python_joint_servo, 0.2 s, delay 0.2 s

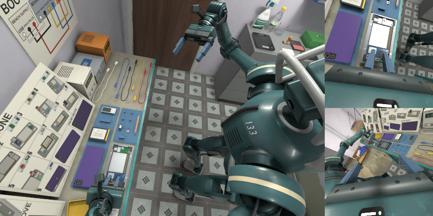R joints 56 54 -17 117 -64 80 9, 396 -154 338, 17 86 -48, 82 -39 -41, 110. L joints 56 75 -65 95 -65 62 -66, 459 325 46, 18 -59 -79, -96 -29 0, 22. Torso joints 381. Base. Camera 339 368 750, 10 -52 -85, -91 -39 14
right.servo_j([0.985, 0.943, -0.300, 2.042, -1.124, 1.399, 0.162])
right.gripper.move(0.110)
left.servo_j([0.969, 1.311, -1.139, 1.659, -1.129, 1.090, -1.144])
left.gripper.move(0.022)
torso.move(0.381)
base.move(0.000, 0.000, 0.000)

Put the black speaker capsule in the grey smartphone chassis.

left.servo_j([1.094, 1.132, -1.191, 1.667, -1.248, 1.083, -0.917])
